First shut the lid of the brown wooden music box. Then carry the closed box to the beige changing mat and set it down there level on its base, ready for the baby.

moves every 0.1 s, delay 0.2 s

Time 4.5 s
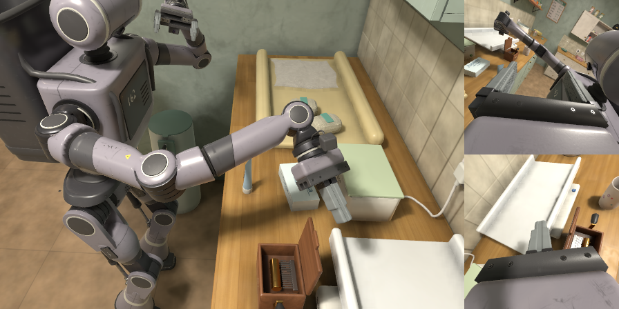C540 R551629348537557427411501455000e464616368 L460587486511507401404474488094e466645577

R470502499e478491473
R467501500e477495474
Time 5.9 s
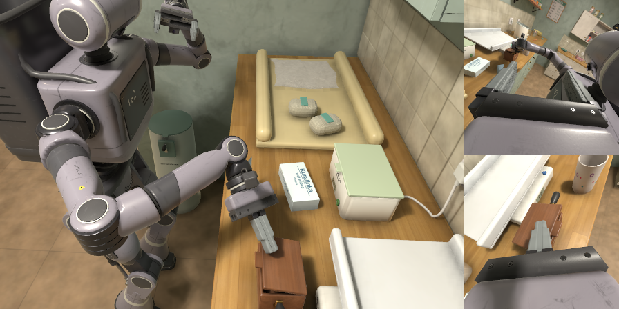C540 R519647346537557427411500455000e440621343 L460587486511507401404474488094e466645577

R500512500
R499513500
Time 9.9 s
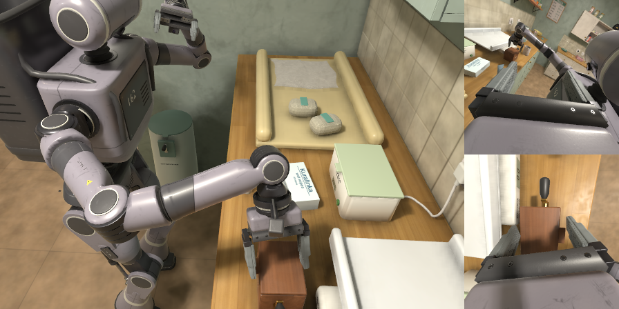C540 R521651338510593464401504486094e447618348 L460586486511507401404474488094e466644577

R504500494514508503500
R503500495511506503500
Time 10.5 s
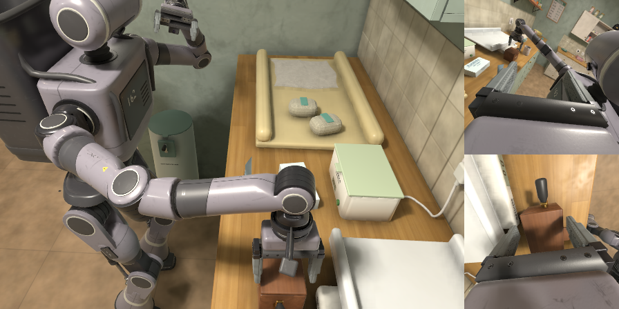C540 R523651335500600490400500501094e455614357 L460587486511507401404474488094e466644577

hold
R500501500
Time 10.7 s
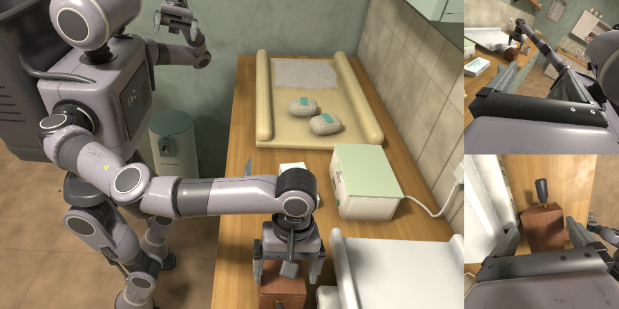C540 R523651334500600492400500502094e456613357 L460587486511507401404474488094e466644577

R500503499501500500500
R499505499502500500500
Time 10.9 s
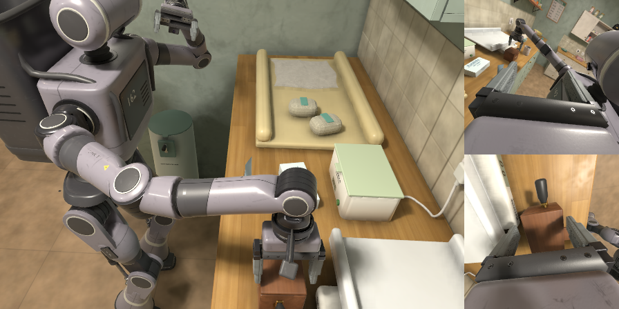C540 R523651334500600491400500502094e456613357 L460587486511507401404474488094e466644577

R499506499502500500500
R499506499502500500500
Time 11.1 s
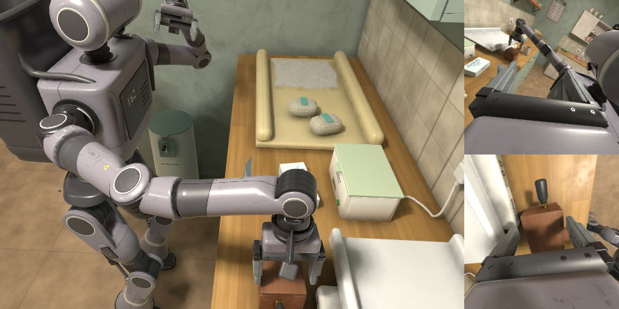C540 R523652334500600492400500502094e456614357 L460587486511507401404474488094e466644577

R500506499502501500500
R500506499502501500500
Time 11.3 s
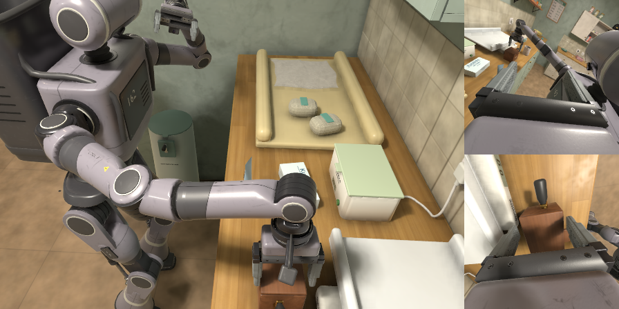C540 R523653334500600494400500502094e456614357 L460587486511507401404474488094e466644577

R500506500502500500500
R500506500502500500500
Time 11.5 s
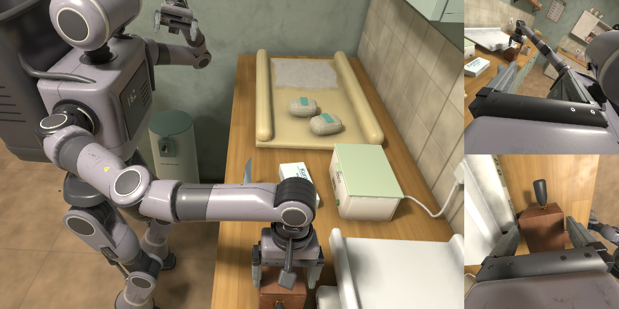C540 R523654334500600495400500503094e456615357 L460587486511507401404474488094e466644577

R500506500503500500500
R500506500503500500500
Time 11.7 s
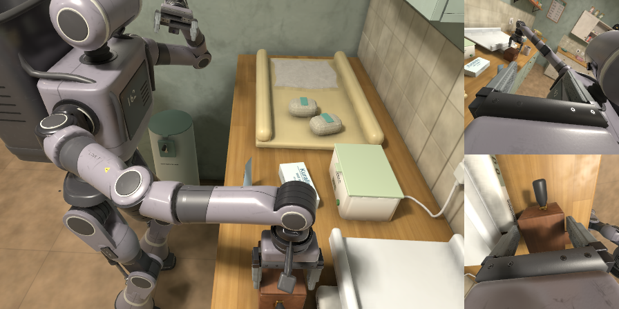C540 R523655334500600497400500503094e456615357 L460587486511507401404474488094e466644577

R500506500
R500506500
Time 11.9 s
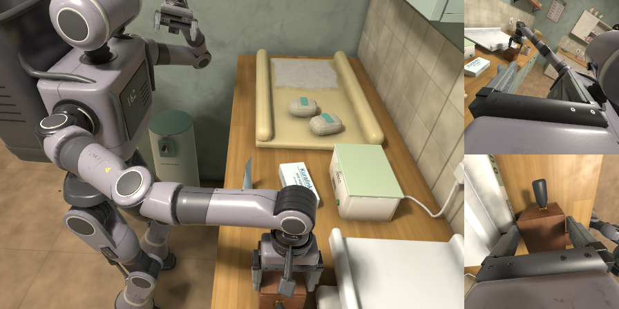C540 R523657334500600499400500503094e456615357 L460587486511507401404474488094e466644577

R500506500
R500506500
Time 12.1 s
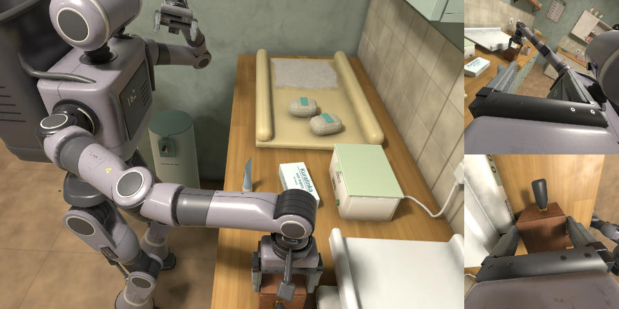C540 R523658334500600500400500503094e456616358 L460587486511507401404474488094e466644577

R500505500
R500504500
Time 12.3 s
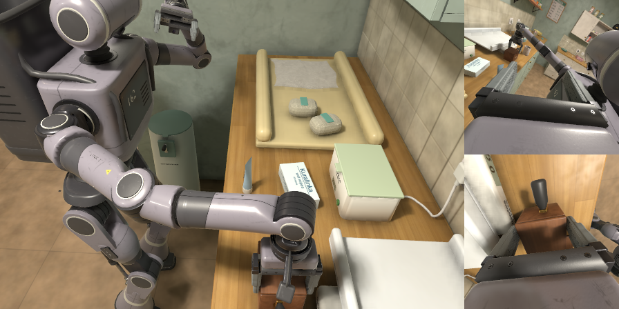C540 R523659334500600500400500503094e456617357 L460587486511507401404474488094e466644577

R500504500
R500504500
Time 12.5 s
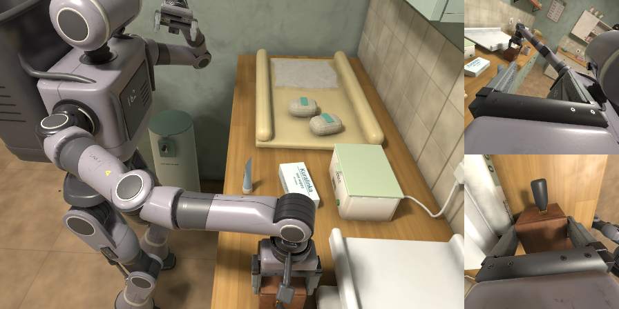C540 R523660334500600500400500503094e456617357 L460587486511507401404474488094e466645577

R500503500
R500503500
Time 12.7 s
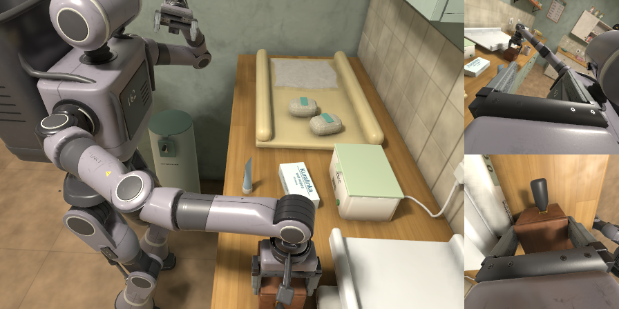C540 R523661334500600500400500503094e456618357 L460587486511507401404474488094e466645577

R500504500
R500504500
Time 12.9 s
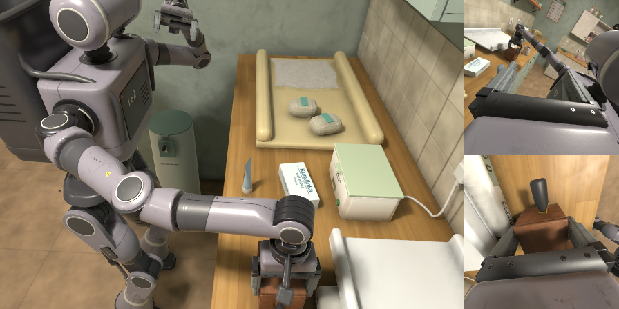C540 R523662334500600500400500503094e456618357 L460587486511507401404474488094e466645577

R500504500
R500505500
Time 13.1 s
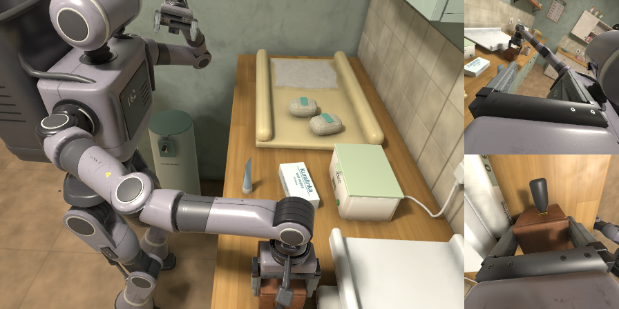C540 R523663334500600500400500503094e455619356 L460587486511507401404474488094e466645577

R500506500
R500506500
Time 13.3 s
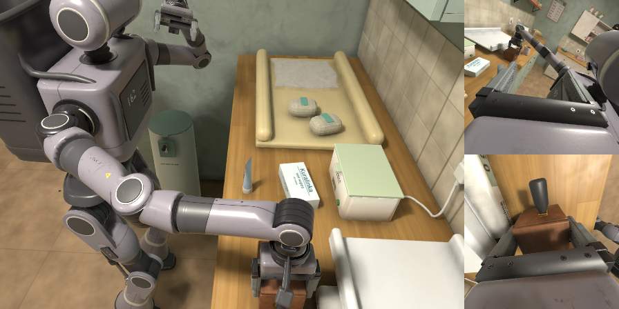C540 R523663334500600500400500503094e455619356 L460587486511507401404474488094e466645577

R500506500
R500506500
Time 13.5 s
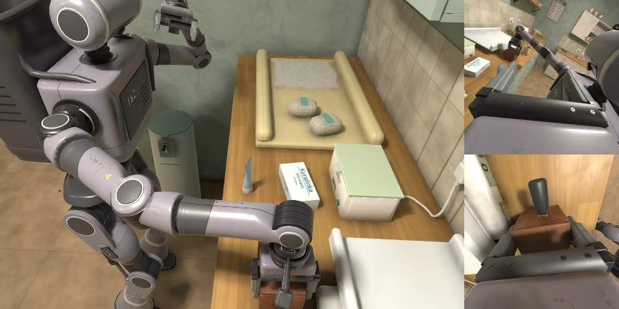C540 R523665334500600500400500503094e455620356 L460587486511507401404474488094e466645577

R500506500
R500506500
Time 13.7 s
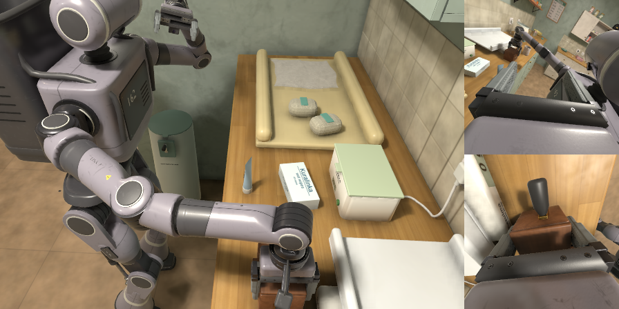C540 R523666334500600500400500503094e455620356 L460587486511507401404474488094e466645577

R500504500
hold
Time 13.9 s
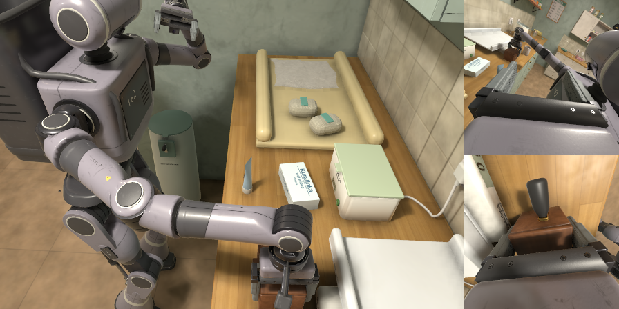C540 R523667334500600500400500503094e455621356 L460587486511507401404474488094e466645577

hold
R500504500
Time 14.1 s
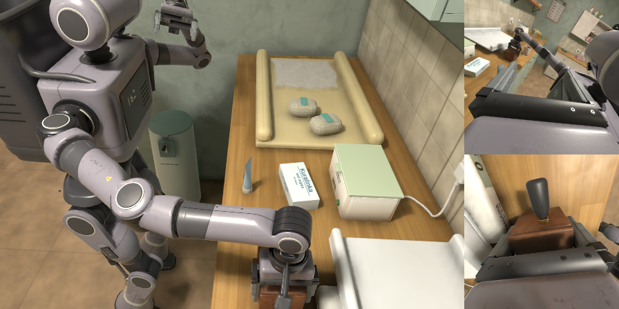C540 R523668334500600500400500503094e455621356 L460587486511507401404474488094e466645577

R500507500
R500508500
R500507500500500500460
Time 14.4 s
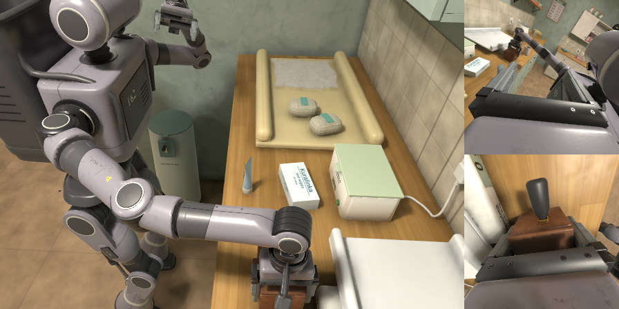C540 R523668334500600500400500503094e455622356 L460587486511507401404474488094e466645577

R500504500500500500460
R500502500500500500460
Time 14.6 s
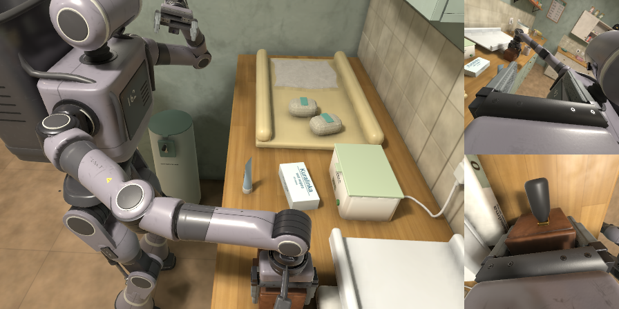C540 R523670334500600500400500503094e455623356 L460587486511507401404474488094e466645577

hold
hold
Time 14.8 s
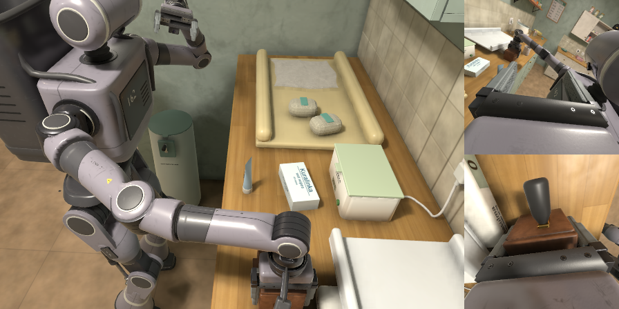C540 R523671334500600500400500503094e454623356 L460587486511507401404474488094e466645577

hold
hold
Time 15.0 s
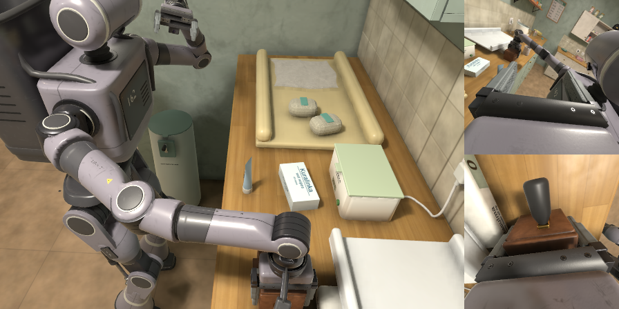C540 R523671334500600500400500503093e455623356 L460587486511507401404474488094e466645577

hold
R500495500
R500487500
R500472500
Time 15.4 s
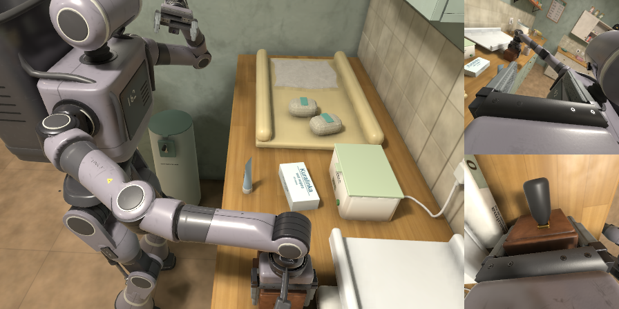C540 R523671334499600500400499503093e455623356 L460587486511507401404474488094e466645577

R500461501
R500461502
